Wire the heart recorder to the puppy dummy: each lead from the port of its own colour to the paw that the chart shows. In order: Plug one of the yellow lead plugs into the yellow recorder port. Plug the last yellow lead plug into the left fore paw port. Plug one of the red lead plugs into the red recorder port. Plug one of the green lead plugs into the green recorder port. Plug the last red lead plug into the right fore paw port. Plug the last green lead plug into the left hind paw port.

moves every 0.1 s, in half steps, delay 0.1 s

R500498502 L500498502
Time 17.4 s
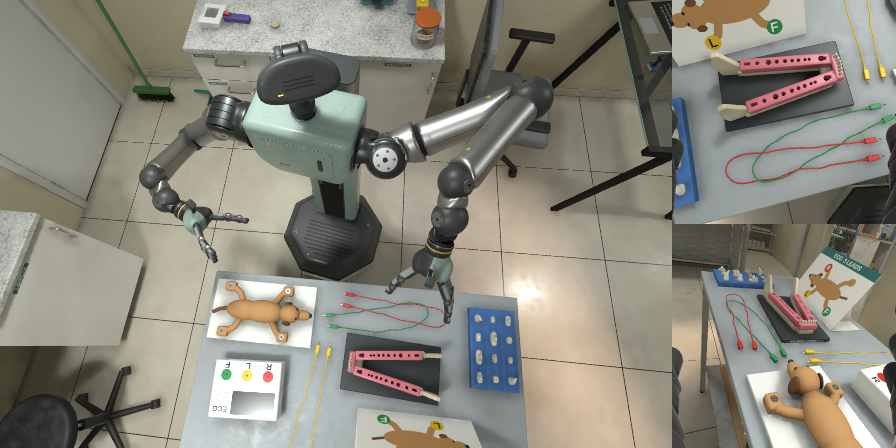C570 R408744329586507450454469417126t500425645i523574647m500574647r477574647e357769435 L541719277481573435409511540126t500576645i523426647m500426647r477426647e602667383

B500502503
B501506512
B502511525
B502517537
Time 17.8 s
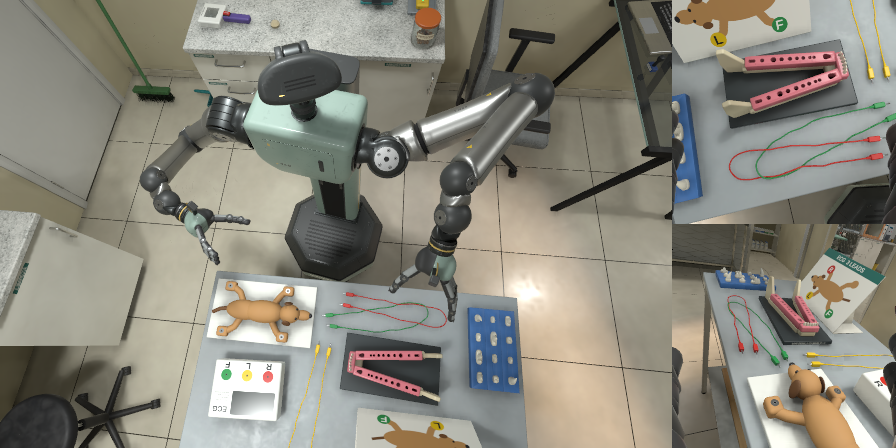C570 R413744326588507453457469415126t500425645i523574647m500574647r477574647e358769429 L548718279483573434408512536126t500576645i523426647m500426647r477426647e605667386

L508502501 B503522547
B503527557
B504530565
B504533570
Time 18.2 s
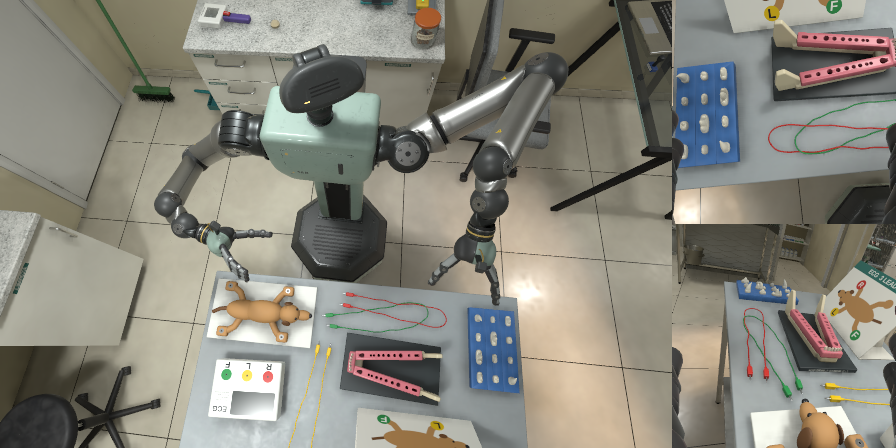C570 R438744312595507468472469409126t500425645i523574647m500574647r477574647e366769405 L579719288494573432403511521126t500576645i523426647m500426647r477426647e617667404

B503535575
B503536577
B503535576
B504535576
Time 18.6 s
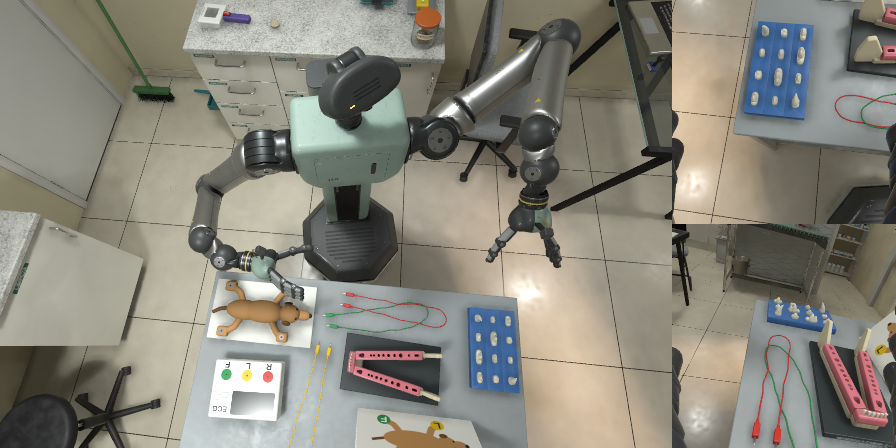C570 R475744301599507491493469405126t500425645i523574647m500574647r477574647e384769375 L618719310510573433401511498126t500576645i523426647m500426647r477426647e629667431

B504532570
B503530565
R498500502 B503526555
B503522547
